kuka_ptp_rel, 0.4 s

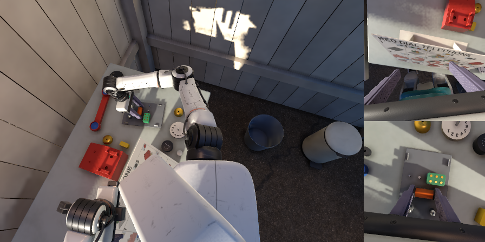R joints 24 67 -29 85 -107 101 12, 342 -500 38, -29 3 -96, 9 100 0, 51. L joints 111 8 -83 106 -67 94 -80, 302 -32 318, 0 0 -100, 0 -100 0, 128. Torso joints 390. Base. Camera 103 -60 1058, 2 -36 -93, -100 -3 -1

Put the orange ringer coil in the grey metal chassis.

R: PTP_REL {A1 -0.29, A2 -0.94, A3 -0.63, A4 -1.31, A5 -0.78, A6 -1.16, A7 -0.63}
R: GRIP(40.9)
L: PTP_REL {A1 -0.03, A2 -0.31, A3 -0.09, A4 -0.51, A5 -0.02, A6 0.10, A7 -0.22}
